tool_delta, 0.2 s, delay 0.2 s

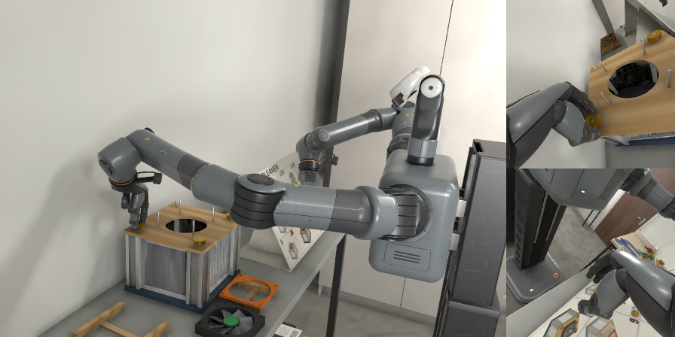R 218 562 1387, 0 100 0, -1 0 -100, 44, tips 17 16 123, 26 77 124, 6 77 124, -13 40 66. L -265 500 1126, 0 100 0, -1 0 -100, 25, tips 15 -25 124, 25 -67 125, 6 -65 124, -14 -42 56. Base. Camera 697, 2 29 96, 100 -6 0

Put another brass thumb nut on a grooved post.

R501500499500500500501t499500500i500500500m500500500r500500499 L501499496501500418510t501503500i500495500m500492500r500501504
